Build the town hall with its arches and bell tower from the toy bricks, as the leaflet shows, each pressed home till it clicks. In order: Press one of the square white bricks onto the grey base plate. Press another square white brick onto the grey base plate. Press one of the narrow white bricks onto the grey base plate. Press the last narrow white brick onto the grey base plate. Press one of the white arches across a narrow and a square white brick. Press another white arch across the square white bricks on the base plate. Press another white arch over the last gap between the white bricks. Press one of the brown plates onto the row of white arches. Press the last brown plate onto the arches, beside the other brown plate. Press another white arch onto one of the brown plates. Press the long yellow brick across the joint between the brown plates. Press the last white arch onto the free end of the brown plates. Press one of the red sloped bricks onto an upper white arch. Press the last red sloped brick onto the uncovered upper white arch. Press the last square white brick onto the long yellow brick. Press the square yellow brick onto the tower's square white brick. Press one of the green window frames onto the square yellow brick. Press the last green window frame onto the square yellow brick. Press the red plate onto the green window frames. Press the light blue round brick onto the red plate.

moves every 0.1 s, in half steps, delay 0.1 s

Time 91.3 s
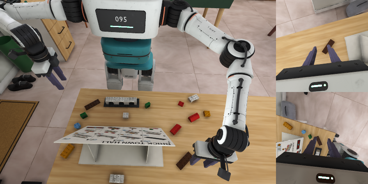C556 R401633350500600500492500600049e345570401 L563664262497599485402500517048e585579342

hold
L487504508500502500500
L477506516499510502500
L477506516500526500500
L482506512500542500500
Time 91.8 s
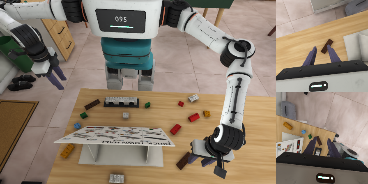C556 R401633350500600500492500600049e345570401 L560665264497599485402500521048e587579343

L484508509500554500500
L487510508500558500500e498504499
L487512508500556500500
L488512507500550500500
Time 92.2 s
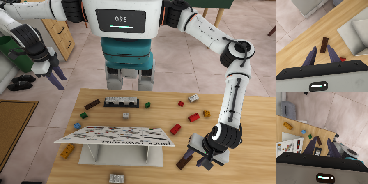C556 R401633350500600500492500600049e345570401 L557667266492599487417500556048e587580343

L493516507500538500500
L495516504500524500500
L497510501500512500500
hold
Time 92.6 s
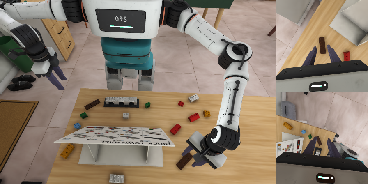C556 R401633350500600500492500600049e345570401 L555670268488599490437500578048e586582343

hold
hold
hold
L502512501
L502524501
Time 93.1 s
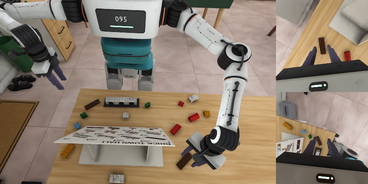C556 R401633350500600500492500600049e345570401 L555671267488599490438500579048e586583342

L500534500
L498538499
L500536500
L500534500
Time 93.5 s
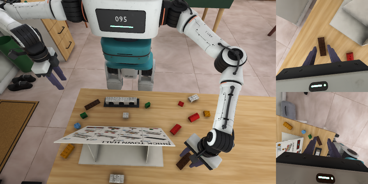C556 R401633350500600500492500600049e345570401 L555678268488599490438500579048e584586342

L500526500
L500518500
L501508498
hold
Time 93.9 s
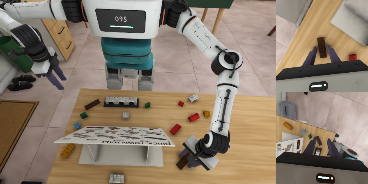C556 R401633350500600500492500600049e345570401 L555683267488599490438500579048e582589341

hold
L499500502500500500460
L500500500500500500460
L500500500500500500460
L500500500500500500465
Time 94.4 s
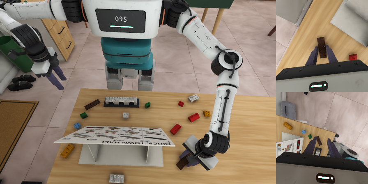C556 R401633350500600500492500600049e345570401 L555683267488599490438500579031e582590341

hold
hold
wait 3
L499480504e509482501
L499460512500502500500e522470507
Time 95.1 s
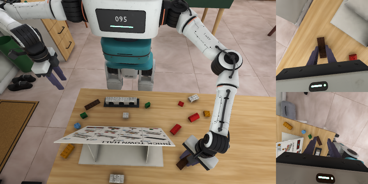C556 R401633350500600500492500600049e345570401 L555683268488599490438500579030e582590341

L499448531500506500500e540466522
L499446552502508501500e551464532
L498448571503512499500
L492454587503516499500
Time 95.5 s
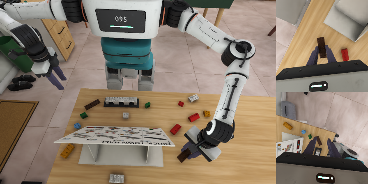C556 R401633350500600500492500600049e345570401 L554672276488599490442501581030e591582346

L487464595503516499500
L483470597503516499500
L477476595503518499500
L468480594503520499500
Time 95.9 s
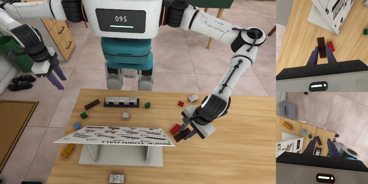C556 R401633350500600500492500600049e345570401 L551664297488599492452501588030e603577358

L456482591502520501500e520488528
L446486587502518501500
L436494580502518501500
L429498573502520501500
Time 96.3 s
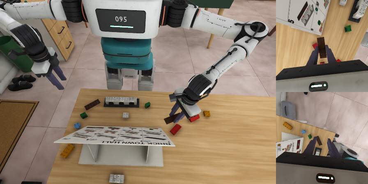C556 R401633350500600500492500600049e345570401 L541660316487599494466501594030e608575365

L422500566502520501500
L417502560502518501500
L413504555502518501500e454504443
L412506549502518501500e446502437
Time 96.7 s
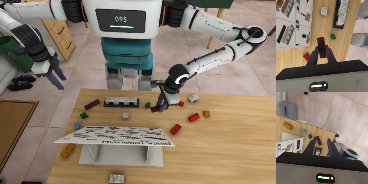C556 R401633350500600500492500600049e345570401 L523661331486599497480500598030e603576359

L410506548499516502500
L410506548499516502500
L409508545501516503500
L411510543502516501500
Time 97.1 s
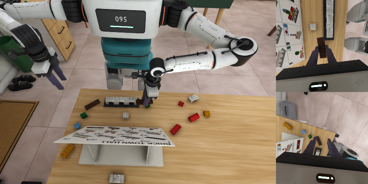C556 R401633350500600500492500600049e345570400 L503662342485599498493501600030e589578344

L417512541502514501500e411514453
L428516536499510502500
L447524525499506502500
L467528517502504501500
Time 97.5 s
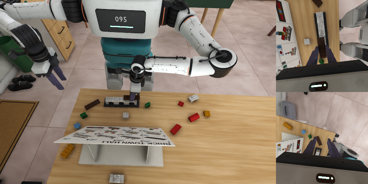C556 R401633350500600500492500600049e345570400 L486665350485599500502500600030e570582334

L484522506
L496516502
L500510500499500502500
L501506498
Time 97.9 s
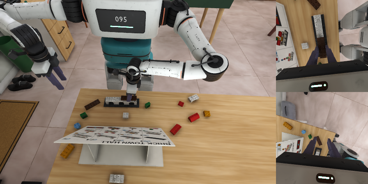C556 R401633350500600500492500600049e345570401 L483670351485599501503500600030e564586332

hold
L500502500
hold
hold
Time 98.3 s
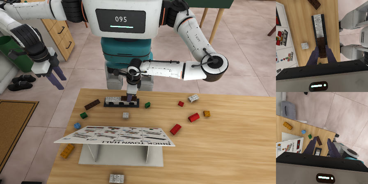C556 R401633350500600500492500600049e345570401 L483671351484599501503500600030e565587333

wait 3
L501500498
L501502498
L501504498
L500506500
L500508500
L500512500
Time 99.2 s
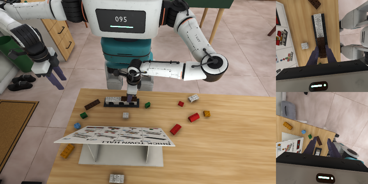C556 R401633350500600500492500600049e345570401 L483671351484599500503500600030e565587333

L500522500
L498532499
L498532499
hold
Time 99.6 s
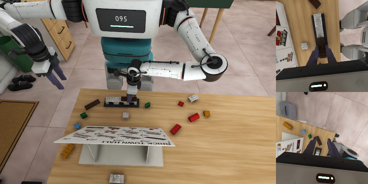C556 R401633350500600500492500600049e345570401 L483672351484599500503500600031e565588333

L500512500
L500502500
L500500500
hold
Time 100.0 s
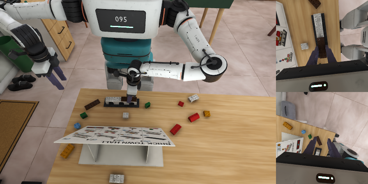C556 R401633350500600500492500600049e345570401 L483673351484599500503500600030e565588333

L502500501
hold
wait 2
L500500500501500498510
hold
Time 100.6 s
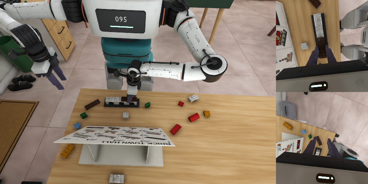C556 R401633350500600500492500600049e345570401 L483673351484599500503500600030e565588333

hold
hold
hold
hold
R510514499 L508480503
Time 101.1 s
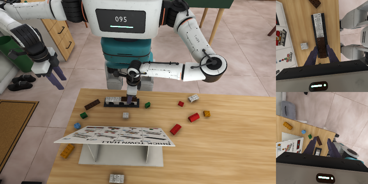C556 R401633350500600500492500600049e345570401 L483673351485599501503500600040e564588333

R523530498500498500500 L516458506500504500500
R533544498500490500500 L522440507499518502500
R538554497500480500500 L527426511499536502500
R545564497500470500500 L533412512502550501500
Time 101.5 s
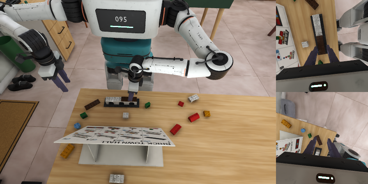C556 R405639350500600500489500599049e346571396 L486664352484599501509500600040e568583333

R551572496500464500500e520516441 L536406515502560501500e541430518
R551574496498462499500e525518442 L538404516502564501500
R548572496498462499500 L538404516502566501500
R544568499498464499500 L537406517502568501500
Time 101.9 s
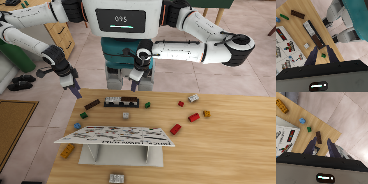C556 R416654349500600500463500593049e351575384 L494644355485599508550501587040e578568337

R537562498500470500500 L538406516503568499500
R526552498500482500500 L539404514503566499500
R516540498498492499500 L539404514504564501500
R507520500 L539410514503558499500
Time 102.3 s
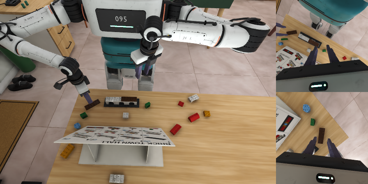C556 R424668348499600501444499583049e357582374 L502622359490598515586501551040e584560342

L535420512503548499500
R500500500 L529440510503532499500e508478513
L523460508501516498500
L512480503501506498500
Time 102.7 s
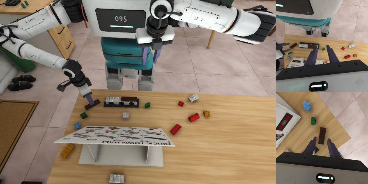C556 R425671348500600500443500582049e357583373 L510605362496598519599501517040e586555345

L504494501
hold
hold
R500510500500498500500
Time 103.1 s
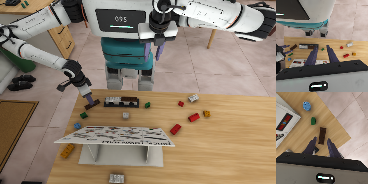C556 R425671348500600500443500582049e357583373 L512602362497598520599500514040e587554346

R498524499
R498534499502500501500
R500536500
R500536500
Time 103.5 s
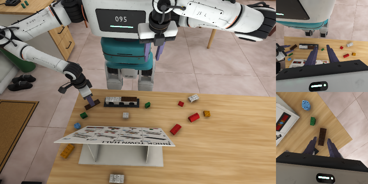C556 R425676348500600500443499582049e358585373 L512603362497598520599500514040e587554346

R498534499
R500526500e502506497
R500518500e502502497
R500508500
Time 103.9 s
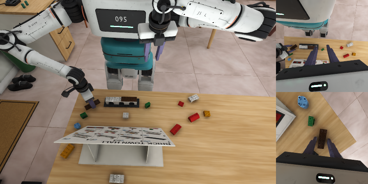C556 R425683348499600501443499582049e359588372 L512603362497598520599500514040e587554346

hold
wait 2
R500500500500500500460
R500500500500500500460
R500500500500500500460
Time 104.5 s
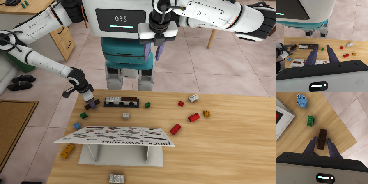C556 R425684348499600500443499582049e359589372 L512603362497598520599500514040e587554346

hold
R500500500500500500469
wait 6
R503482499
R504460501500502500500
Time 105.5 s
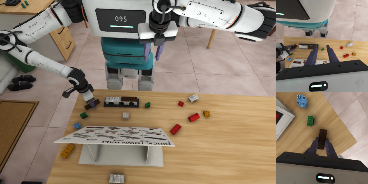C556 R425684348500600500443499582031e359589372 L512603362497598520599500514040e587554346

R512442501500512500500
R523434501500524500500
R547436505500536500500
R569446508500544500500e540490447
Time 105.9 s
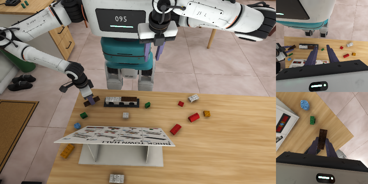C556 R428672348500600500451500587031e359585371 L512603362497598520599500514040e587554346

R583466510500546500500e562498433
R590484510500546500500
R588498509501544498500
R578506509501536498500
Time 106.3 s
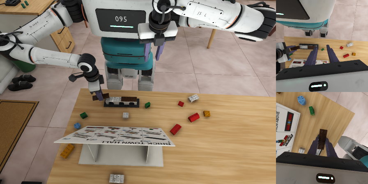C556 R445664350499600500483500599031e372585357 L512603362497598520599500514040e587554346

R556516506500524500500
R534524503500512500500
R516516501
R504506501
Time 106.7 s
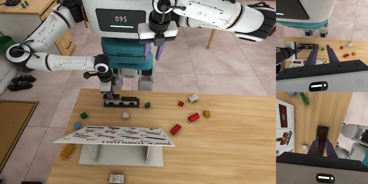C556 R458667352499600501502499600031e384590350 L512603362497598520599500514040e587554346

hold
hold
hold
R503510499
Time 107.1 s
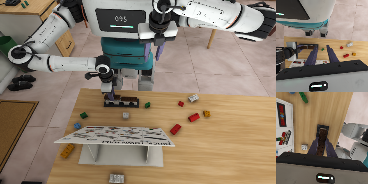C556 R459668352500600500502500600031e385591350 L512603362497598520599500514040e587554346

R504520498
R504516498498502499500
R502508501
R499502502500500500500
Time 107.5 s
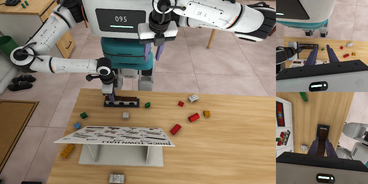C556 R460671352500600500503500600031e385592350 L512603362497598520599500514040e587554346

hold
hold
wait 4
R501502498
R501504498
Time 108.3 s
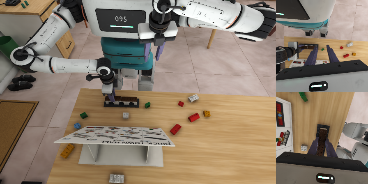C556 R459671352500600500503500600031e385592350 L512603362497598520599500514040e587554346

R500506500
R500508500
R500508500
R500512500
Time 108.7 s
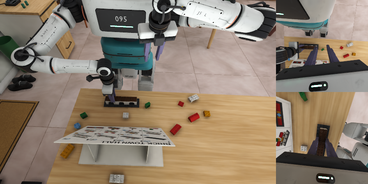C556 R460672352500600500503500600031e385593350 L512603362497598520599500514040e587554346

R500522500
R500534500
R500534500
R500524500 L499500497
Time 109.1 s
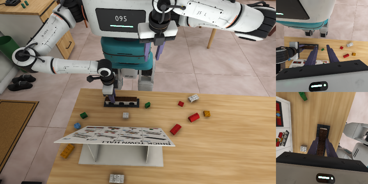C556 R460673351500600500503500600032e386594350 L512603363497598519599500514040e587554346

R500514500
R500502500
R500500500
hold
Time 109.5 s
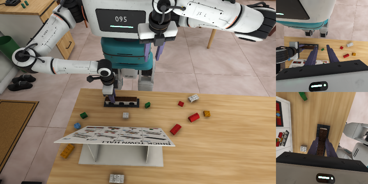C556 R460673351500600500503500600031e386594350 L512603362497598520599500514040e587554346

hold
hold
R500500500500500500510
hold
hold
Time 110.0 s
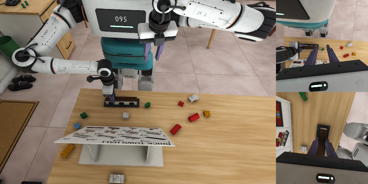C556 R460673351500600500503500600035e386594350 L512602362497598520599500514040e587554346

hold
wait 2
R494482498
R487460494500504500500
R475446488500518500500
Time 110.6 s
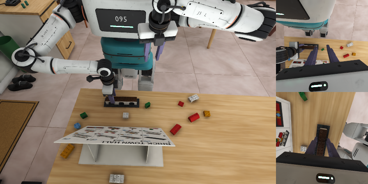C556 R459672351500600500503500600041e385593350 L512603362497598520599500514040e587554346

R461440483500532500500
R446434476500546500500
R437432472500556500500
R432434469502560501500e442458540
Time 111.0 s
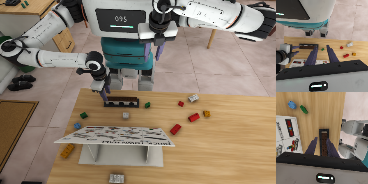C556 R451658347500600500526500597041e376585354 L512603362497598520599500514040e587554346

R430438468502562501500e448456542
R430442468502564501500
R430444468500564500500
R430448468499562502500
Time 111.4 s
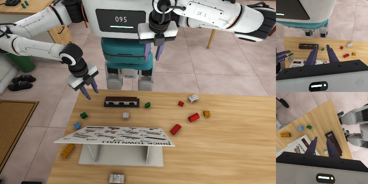C556 R435644340500600500568499574041e364577364 L512603362497598520599500514040e587554346

R432450469501562503500
R430450468502564501500
R430450468500564500500
R430452468499562502500
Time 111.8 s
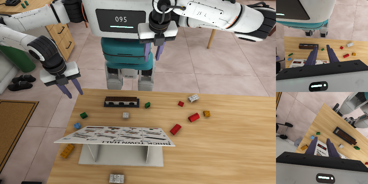C556 R420632333501600500595499533041e356572374 L512603362497598520599500514040e587554346

R429452466501562503500
R427450465502564501500
R424448466500564500500
R422450465499560502500
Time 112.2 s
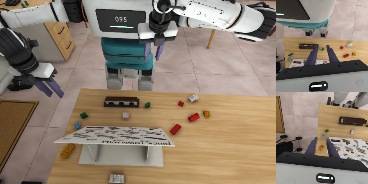C556 R404621326501600501599499484041e353569379 L512603362497598520599500514040e587554346

R421450464499558502500e498480506
R427456465501552503500e502478501
R434464470501544503500
R446480476499528502500
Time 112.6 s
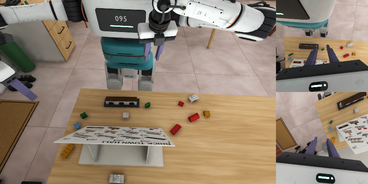C556 R387610318501600500582499443041e352565381 L512602362497598520599500514040e587553346

R460492480499516502500
R478498490
R493500496
hold
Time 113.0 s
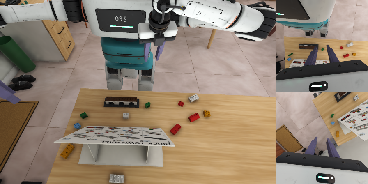C556 R378607314501600500572500431041e353564381 L512603362497598520599500514040e587554346

hold
B500500501
B500500509
B500500524
R503500499 B500500541
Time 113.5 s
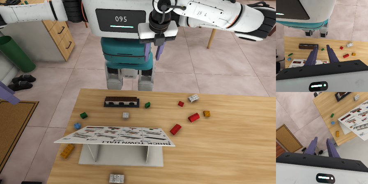C556 R379607313500600500573500432041e353564379 L512602363497598520599500515040e588554347

R506500499 B500500554
R504500498 B500500562
L502500501 B500500566
R500500500 B500500564
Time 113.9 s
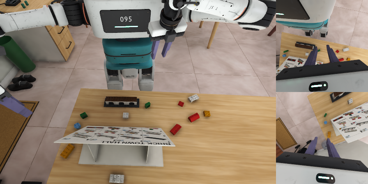C556 R398607298500600500583500444041e362564360 L522603368494598519595500530040e598554364

B500500557
B500500546
R497500501 B500500531
L498500499 B500500514
